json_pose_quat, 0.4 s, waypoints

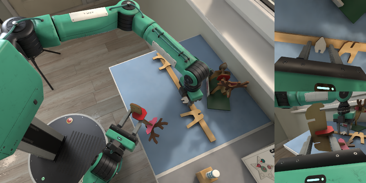R 504 134 127, 26 97 -1, 97 -26 1, 45. L 693 307 22, 1 0 -100, 58 -81 1, 49. Base. Camera 612 -102 798, -17 45 -88, 96 26 -6
{"right": {"position": [0.504, 0.134, 0.127], "rotation": [0.425, -0.562, -0.434, -0.561], "gripper": 0.045}, "left": {"position": [0.693, 0.307, 0.022], "rotation": [0.002, 0.952, 0.305, 0.006], "gripper": 0.049}, "base": [0.000, 0.000, 0.000]}

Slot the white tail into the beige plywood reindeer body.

{"right": {"position": [0.503, 0.134, 0.128], "gripper": 0.035}, "left": {"position": [0.692, 0.307, 0.022], "gripper": 0.013}}
